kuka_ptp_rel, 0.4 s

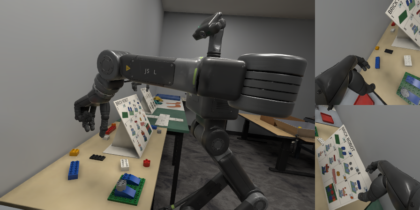R joints 118 91 -95 133 93 -71 20, 344 -304 306, -1 1 -100, 91 41 0, 71, tips 15 3 124, 24 87 125, 6 90 125, -10 40 66, -22 39 60. L joints 87 72 -83 105 96 -56 -11, 471 300 217, 0 0 -100, -74 67 0, 49, tips 15 -14 124, 24 -79 126, 7 -79 125, -10 -40 66, -21 -39 59. Torso joints 306. Base. Camera 341 780 390, -11 -98 -16, -99 9 10

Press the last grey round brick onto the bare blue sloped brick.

R: PTP_REL {A1 -4.00, A2 16.54, A3 -11.85, A4 3.08, A5 5.93, A6 7.31, A7 -32.05}
R: GRIP(51.2)
R: SET_thumb({thumb_x 0.0, thumb_y 6.1, thumb_z 0.1})
R: SET_index({index_x 0.0, index_y -3.0, index_z -0.1})
R: SET_middle({middle_x 0.0, middle_y -6.8, middle_z 0.0})
L: PTP_REL {A1 -0.08, A2 -0.05, A3 -0.03, A4 -0.13, A5 0.02, A6 0.07, A7 -0.10}
